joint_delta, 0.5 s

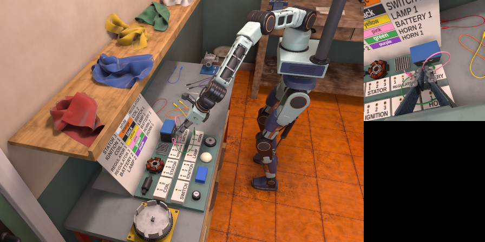R joints -56 72 10 54 -52 48 91, 503 569 881, 53 0 -85, 0 -100 0, 4. Torso joints 435. Base. Camera 243 1424 1721, 21 -72 -66, -97 -25 -3

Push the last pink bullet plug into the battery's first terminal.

R505496506502510506486511 B500500500
